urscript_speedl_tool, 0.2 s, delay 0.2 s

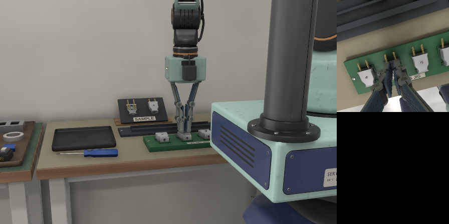R 45 279 955, 0 100 1, 98 -1 22, 5. Base. Camera 1179, 0 25 97, 100 -1 0

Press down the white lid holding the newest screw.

speedl(in_tool([0.000, 0.000, 0.000, 0.00, 0.00, 0.00]), a=5)
rq_move(218)
set_base([0.000, 0.000, 0.00])
